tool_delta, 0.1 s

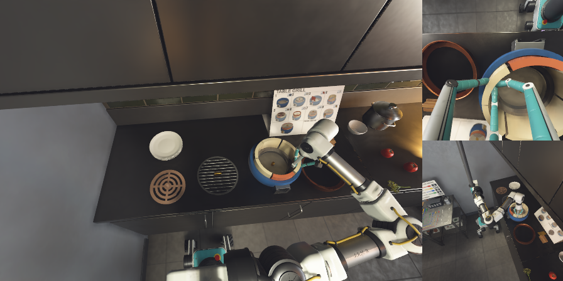R 433 821 399, 8 100 3, -91 6 41, 8, tips 0 -15 197, 4 8 195, -3 8 196. Base. Head -6 56. Camera 1853, 0 83 55, 100 1 0

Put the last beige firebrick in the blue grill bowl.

R500500506500500500525t500529488i473479484m527479484 B500500500 E500500
